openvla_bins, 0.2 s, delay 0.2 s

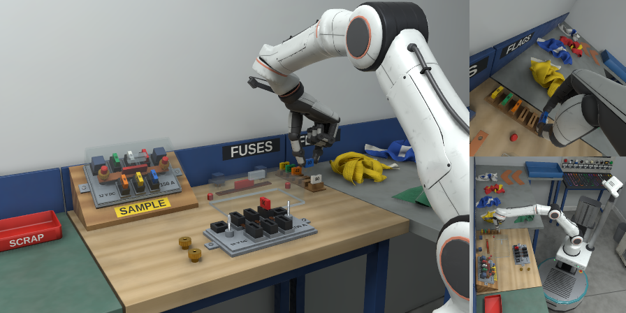R 201 4 1251, 2 96 27, 85 -16 50, 11, tips 22 43 176, 22 87 178, 10 62 92, -14 58 81, -30 58 74. Base. Camera 415, -2 -97 -26

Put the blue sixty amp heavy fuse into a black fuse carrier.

117 131 93 128 87 116 0 128 128 128 128 128 128 128 129 127 128 129 128 128 128 128 128 128 128
